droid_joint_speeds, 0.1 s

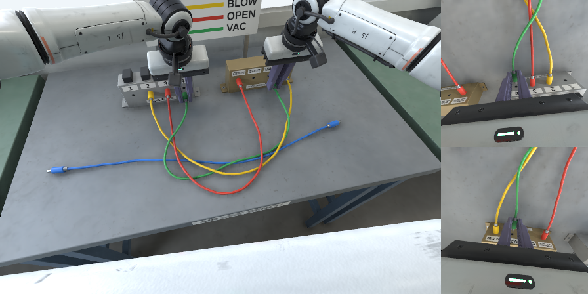R joints 75 34 -75 72 -111 80 -149, 627 -231 57, 24 3 -97, -9 100 0, 15. L joints 89 8 -102 64 -99 73 -115, 606 39 57, 25 2 -97, -10 100 0, 15. Torso joints 395. Base. Head -7 57. Camera 139 -8 500, 54 -6 -84, -12 -99 0

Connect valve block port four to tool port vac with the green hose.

[0.02, -0.10, 0.00, -0.20, 0.01, -0.03, -0.10, 1.00, -0.02, -0.05, 0.01, -0.13, 0.02, -0.02, -0.14, 1.00, 0.000, 0.000, 0.000, 0.00, 0.00, 0.00]
